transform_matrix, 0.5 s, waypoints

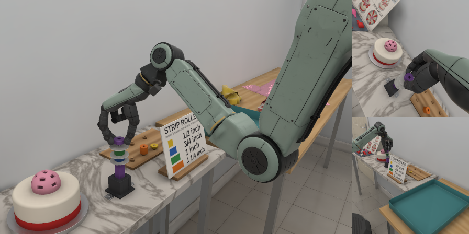R 550 164 174, 0 0 -100, 69 73 0, 23, tips 20 34 149, 31 76 150, 8 76 150, -14 52 68. Base. Camera -165 511 552, 74 -56 -36, -59 -81 5
matrix: -0.727 0.687 0.000 0.550 0.687 0.727 0.004 0.164 0.003 0.003 -1.000 0.174; gripper: 0.023; thumb: 0.020 0.034 0.149; index: 0.031 0.076 0.150; middle: 0.008 0.076 0.150; ring: -0.014 0.052 0.068
base: 0.000 0.000 0.000

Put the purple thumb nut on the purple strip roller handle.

matrix: -0.106 0.994 0.002 0.549 0.994 0.106 0.001 0.165 0.001 0.002 -1.000 0.173; gripper: 0.009; thumb: 0.021 0.044 0.147; index: 0.030 0.071 0.149; middle: 0.008 0.072 0.149; ring: -0.014 0.051 0.068
